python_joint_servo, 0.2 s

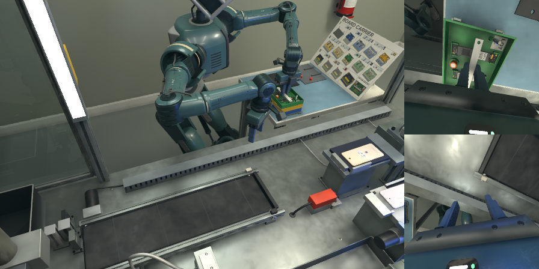R joints 111 69 -101 113 -80 96 51, 400 -323 160, 0 -1 -100, -14 -99 1, 60. L joints 99 36 -107 110 92 -76 28, 418 120 54, 1 -1 -100, 70 71 0, 13. Torso joints 346. Base. Camera 555 -1099 894, -31 65 -69, 90 43 -1
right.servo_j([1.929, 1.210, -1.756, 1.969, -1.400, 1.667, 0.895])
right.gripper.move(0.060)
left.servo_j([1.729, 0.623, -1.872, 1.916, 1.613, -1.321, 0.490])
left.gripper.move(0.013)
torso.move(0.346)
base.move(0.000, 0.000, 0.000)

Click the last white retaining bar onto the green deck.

right.servo_j([1.928, 1.205, -1.756, 1.962, -1.398, 1.669, 0.893])
left.servo_j([1.709, 0.618, -1.885, 1.903, 1.602, -1.308, 0.485])
left.gripper.move(0.000)
torso.move(0.345)
